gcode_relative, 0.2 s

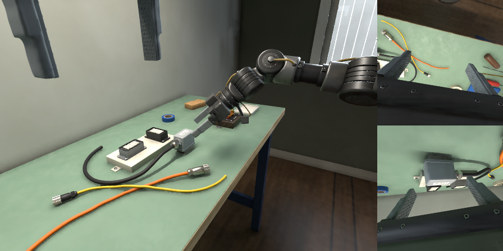R 687 -406 91, 65 35 -67, -48 88 -1, 101. L 528 4 356, 0 0 -100, 0 100 0, 110. Camera 344 141 370, 52 -76 -39, -83 -55 -4

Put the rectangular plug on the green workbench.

T1 G91 G1 X-28.5 Y-15.5 Z29.0
